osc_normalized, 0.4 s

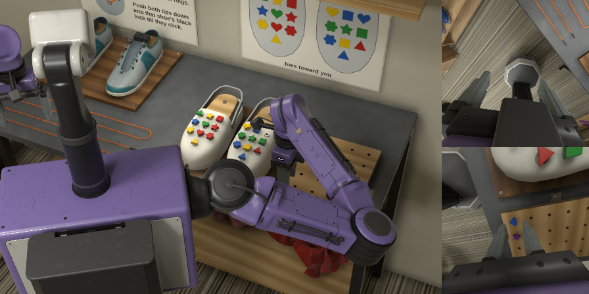R 297 -419 71, 1 1 -100, 82 -57 0, 30. L 438 176 247, 0 0 -100, 0 -100 0, 94. Base. Camera -782 -146 1263, 71 -8 -70, -15 -99 -4

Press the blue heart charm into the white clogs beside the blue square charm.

[-0.027, -0.008, -0.211, 0.000, 0.000, 0.000, 0.37, 0.000, 0.000, 0.000, 0.000, 0.000, 0.000, -1.00, 0.000, 0.000, 0.000]
